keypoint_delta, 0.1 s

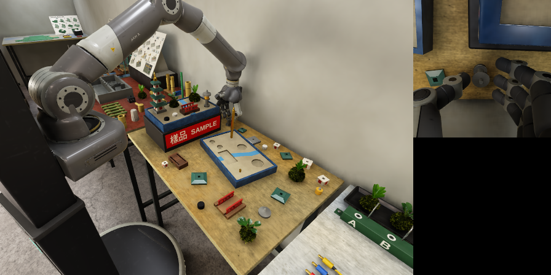R 117 530 970, -3 100 4, -59 -5 80, 38, tips 0 -31 175, 30 29 178, 0 29 178, -30 30 178. Base. Camera 581, 0 56 83, 100 0 0

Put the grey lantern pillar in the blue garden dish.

R501502499487499518512501484t500511500i500490500m500489500r500488500 B500500500
